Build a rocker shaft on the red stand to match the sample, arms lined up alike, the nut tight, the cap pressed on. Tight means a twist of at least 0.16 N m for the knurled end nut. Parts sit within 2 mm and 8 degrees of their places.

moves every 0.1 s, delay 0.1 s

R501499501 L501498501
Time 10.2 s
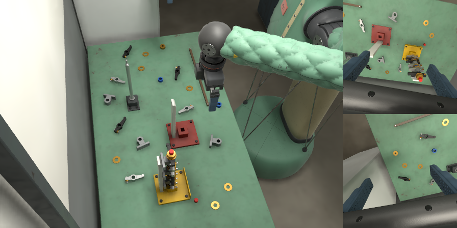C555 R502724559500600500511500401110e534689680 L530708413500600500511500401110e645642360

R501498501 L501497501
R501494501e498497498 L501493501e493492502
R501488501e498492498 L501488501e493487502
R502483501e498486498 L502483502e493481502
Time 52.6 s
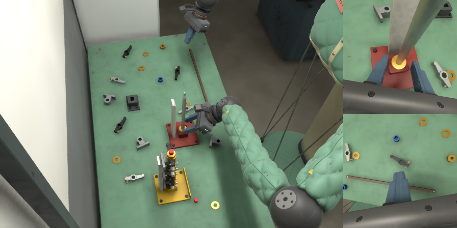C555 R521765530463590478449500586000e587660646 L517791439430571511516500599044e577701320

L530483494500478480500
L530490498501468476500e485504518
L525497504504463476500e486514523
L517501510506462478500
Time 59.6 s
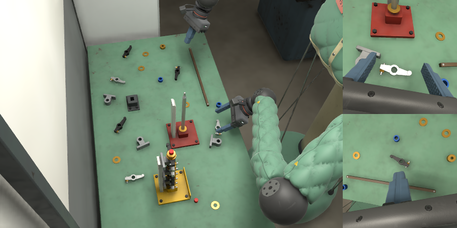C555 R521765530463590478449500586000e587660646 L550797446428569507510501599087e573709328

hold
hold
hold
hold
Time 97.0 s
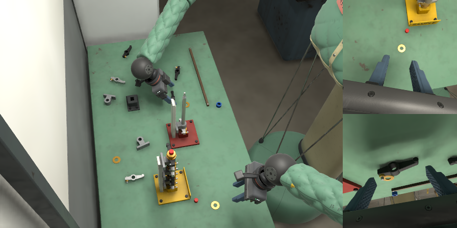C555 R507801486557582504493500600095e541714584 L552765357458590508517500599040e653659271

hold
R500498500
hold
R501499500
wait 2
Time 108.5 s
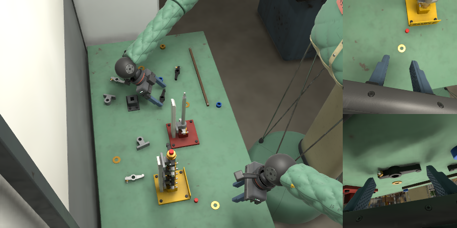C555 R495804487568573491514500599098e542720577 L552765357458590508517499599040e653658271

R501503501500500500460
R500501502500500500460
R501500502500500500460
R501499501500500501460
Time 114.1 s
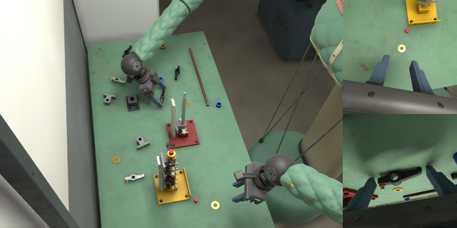C555 R495806487557582489514505599096e548725582 L552765357458590508517500599040e653659271

hold
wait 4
R501499501499500501460
R501499501499500501460
R501499501500500500460
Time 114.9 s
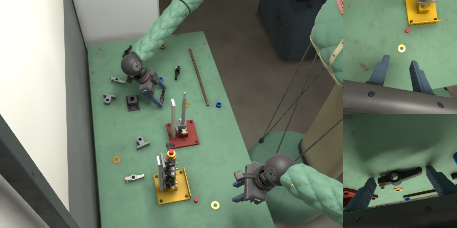C555 R495806487556582488514505599096e548725583 L552765357458590508517500599040e653659271

R501499501500500500460
R501498500500500500490
R501498501500500500490
R500497501500500501490
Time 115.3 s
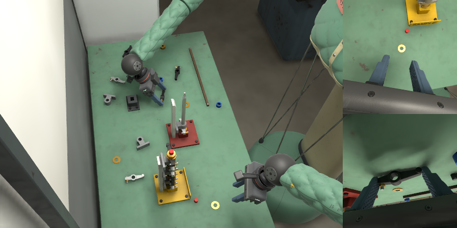C555 R495806487556582488514505599081e548725583 L552765357458590508517500599040e653659271

R500495501500500503500
R500492501501501508500
R500491501503501518500
R500492502506501528500
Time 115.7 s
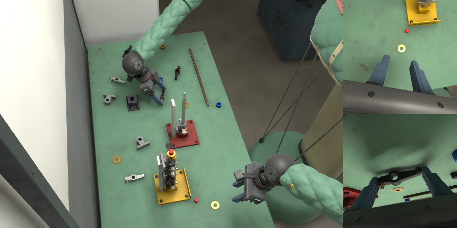C555 R495804487552585489514505599081e548724585 L552765357458590508517499599040e654659271

R500494502507501537500
R500496501507501540500e506486522
R500497501507501541500e505490516
R499498501507500540500
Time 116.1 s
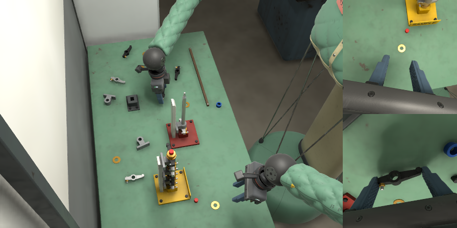C555 R495802487499600499514501599081e552717598 L553765357458590508517500599040e654659271

R499500501506500539500
R499501501505500538500
R500503501504500536500
R500503501504500533500
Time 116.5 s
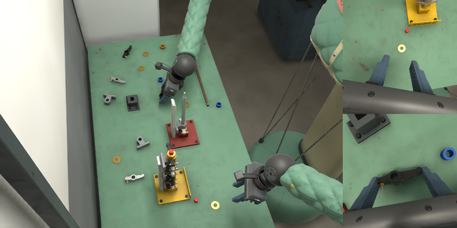C555 R494802487453588507514500599081e556720600 L552765357458590508517499599040e653659271

R501504501503500526500
R501505501503500518500
R500504501502500510500
R501503501501500504517
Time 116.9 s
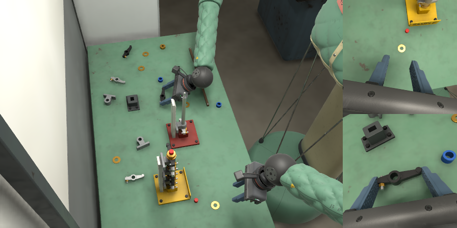C555 R494804487424564510514500599081e561728598 L552765357458590508517500599040e653659271

R501502502
hold
hold
R500499501
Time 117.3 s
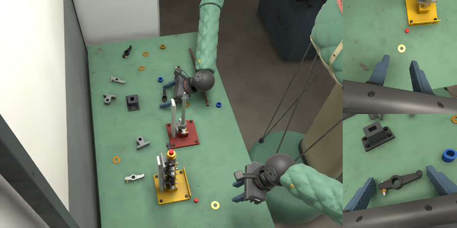C555 R494805487422561511514500599098e561729598 L552765357458590508517500599040e653659271

R500496501499500499500
R500491501499500497500
R499486501499500495500
R498485501499500493500
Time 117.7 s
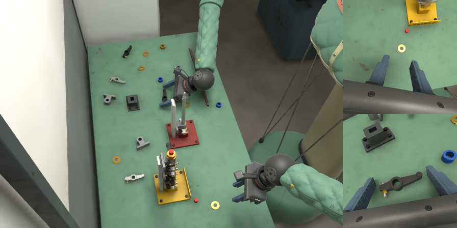C555 R494803487423564510514500599098e560727599 L552765357458590508517500599040e653659271

R498488501499500494500
R499491501500500496500
R500494501500500498500
hold
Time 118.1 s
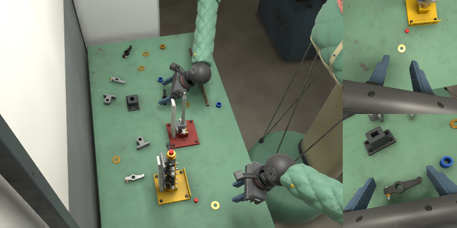C555 R493799487428569510514500599098e559724600 L552765357458590508517500599040e653659271

hold
hold
hold
R505503500500495500500
R508507500500490500500
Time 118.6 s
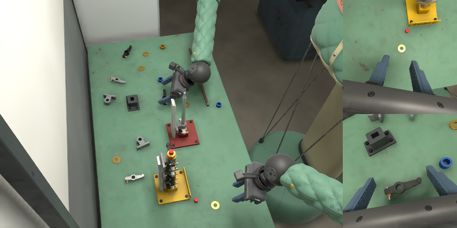C555 R493799487429569510513500599098e559724600 L552765357458590508517500599040e653659271

R506508501500492500500
R502507501
R501508500
R501507500
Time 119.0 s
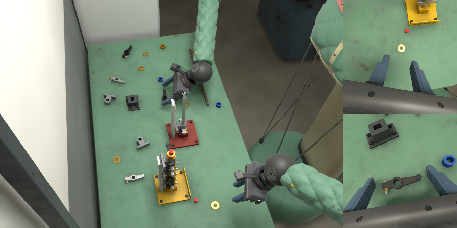C555 R495803487428569503504500600098e561724602 L552765357458590508517500599040e653659271

R501506500
R500504501
hold
hold
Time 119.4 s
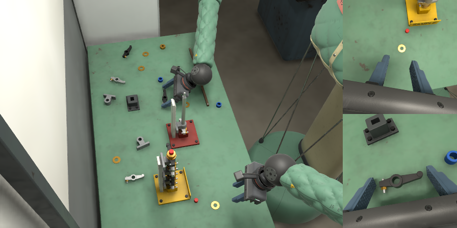C555 R495805487428569503504500600098e561725601 L552765357458590508517499599040e653659271

R501499501500500500460
R501499501500500500460
R501499501500500500460
R500499501499500500460
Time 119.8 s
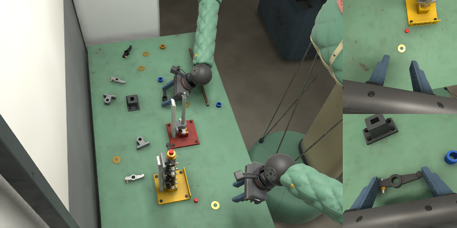C555 R495805487428570503504500600081e561725601 L552765357458590508517500599040e653659271

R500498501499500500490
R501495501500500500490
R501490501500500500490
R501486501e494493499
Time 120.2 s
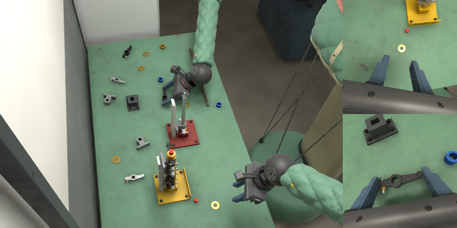C555 R495805487428570503504500600081e561725602 L552765357458590508517500599040e653659271

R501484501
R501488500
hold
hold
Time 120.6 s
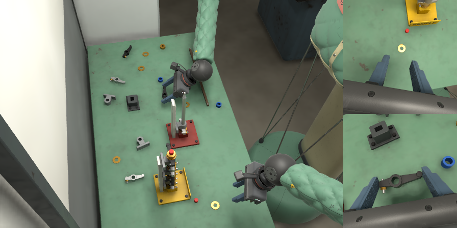C555 R495800487428570503504500600082e560722603 L552765357458590508517500599040e653659271

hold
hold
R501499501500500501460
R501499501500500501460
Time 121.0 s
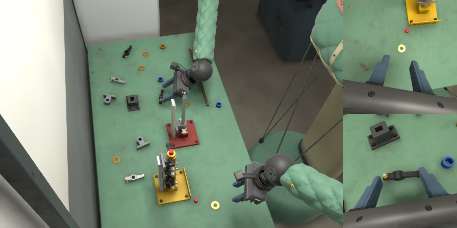C555 R495800487428570503504500600071e560722603 L552765357458590508517500599040e653659271

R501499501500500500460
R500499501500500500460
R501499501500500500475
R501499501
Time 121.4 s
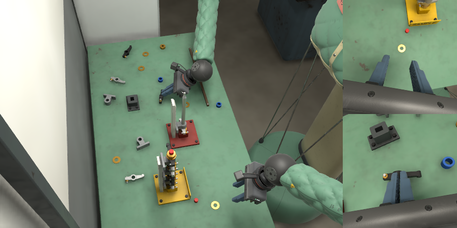C555 R495800487428569503504500600000e560722603 L552765357458590508517500599040e653659271

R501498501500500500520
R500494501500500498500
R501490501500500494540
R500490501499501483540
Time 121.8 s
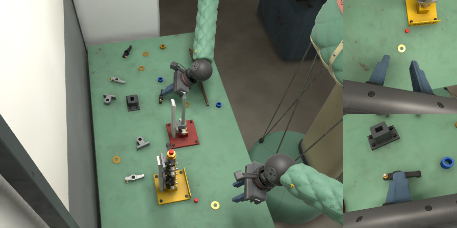C555 R495799487429571503504500600000e560722603 L552765357458590508517500599040e653659271

R499493502499502472540
R498495502498503464540e485487493
R500497502498503462540e486492489
R501498501497502461540
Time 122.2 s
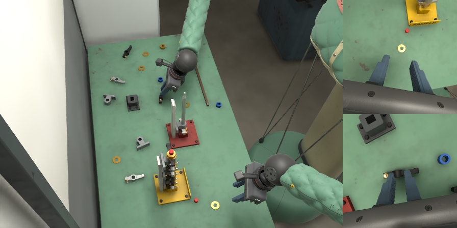C555 R494797488469595503508499600040e554715601 L552765357458590508517500599040e653659271

R500500501496502459540
R500502501496503456537
R500503501496503458500
R500505501496502460500
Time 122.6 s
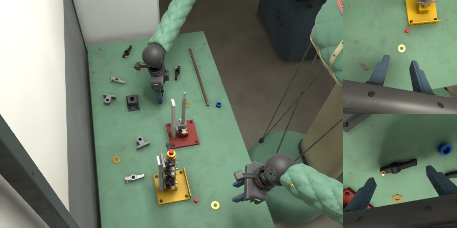C555 R494797488521598498511500599096e549714595 L552765357458590508517500599040e653659271

R500508501496501469500
R501509501497501481500
R502507501499501491500
R501502502
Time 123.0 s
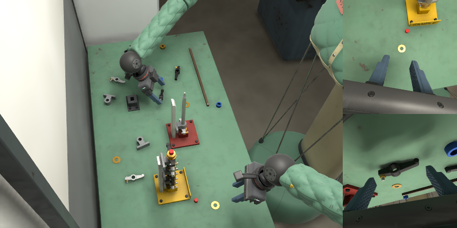C555 R494802488557582493513500599096e545720583 L552765357458590508517499599040e654659271

hold
hold
R501499501500500500500
R501501501499500500500
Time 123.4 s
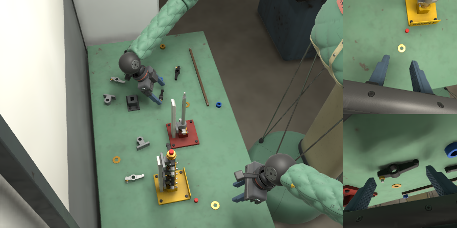C555 R494802488557582493513500599096e545720582 L552765357458590508517500599040e654659271

R501503501497499500500
R501504501496499501500
R501504500496499501500
R501505501
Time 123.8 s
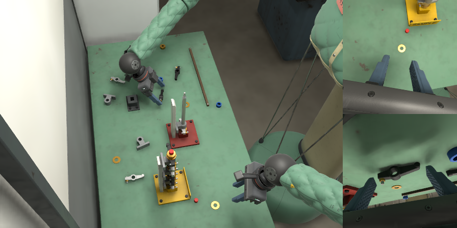C555 R494803488556582490512505599096e546722583 L552765357458590508517500599040e654659271

R501505501
R500503501
R500502500
R501501501
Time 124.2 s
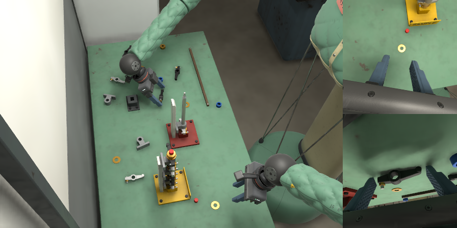C555 R494805488556582489511505599096e546723582 L552765357458590508517499599040e654659271

R501501501
R501499501
hold
hold
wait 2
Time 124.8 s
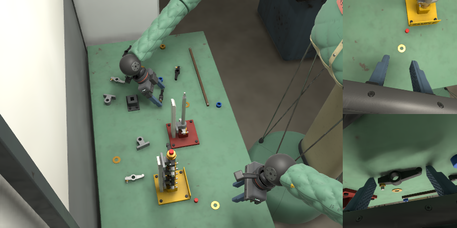C555 R494806488557582489511505599096e546723582 L552765357458590508517500599040e653659271

hold
R501498501500500500460
R501498501500500500460
R501499501500500500460
R501499501500500500460
R501498501500500501490
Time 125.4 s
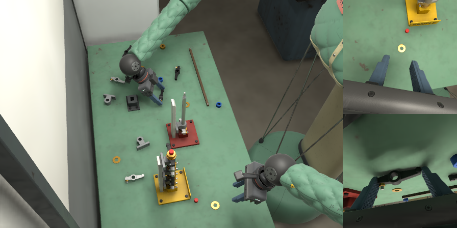C555 R494805488557582489511505599081e546723582 L552765357458590508517500599040e653659271

R501496501500500502490
R500493501500500506490
R500491501502501515500
R500491501504501525500
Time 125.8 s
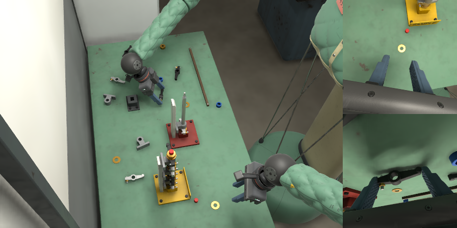C555 R494804488551585490511505599081e546722584 L552765357458590508517499599040e654659271

R500493502506501535500
R500495502507501540500e508486525
R500497501506501540500e506488519
R500498500505500540500
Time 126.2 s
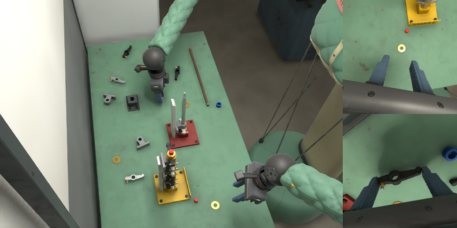C555 R493802488504600499512501599081e550716595 L553765357458590508517500599040e654659271

R499499500505500538500
R499501501505500538500
R499502501504500537500
R500503501503500533500
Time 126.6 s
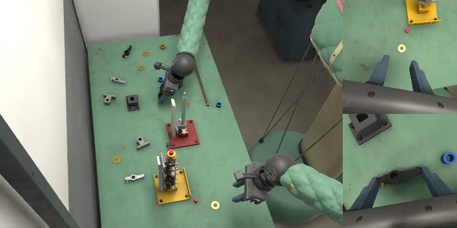C555 R493802488446584506511500599081e556719600 L552765357458590508517499599040e653659271

R501504502503500529500
R501504502502500522500
R501505502502500514500
R500504501501500506500
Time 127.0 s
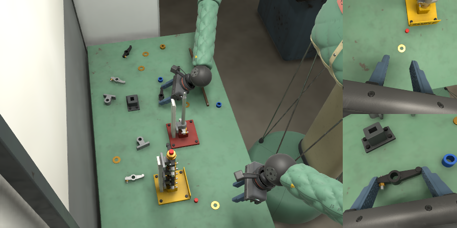C555 R493804488424564508511500599081e560725600 L552765357458590508517500599040e653658271

R500503500500500502517
R501501501
hold
hold
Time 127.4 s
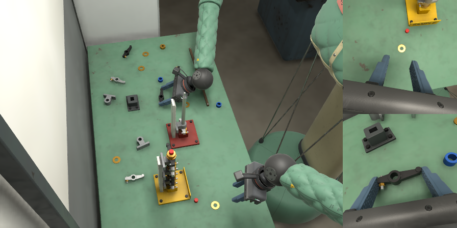C555 R493805488422562509511500599098e560727599 L552765357458590508517499599040e653658271

hold
hold
R500498501
R500494501500500498500
R500489501500500496500
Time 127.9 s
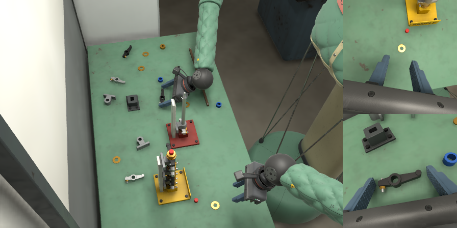C555 R493805488422562509511500599098e560727599 L552765357458590508517500599040e653658271

R499485501499500494500
R498485501499500493500
R498488501499500495500
R499493501500500497500
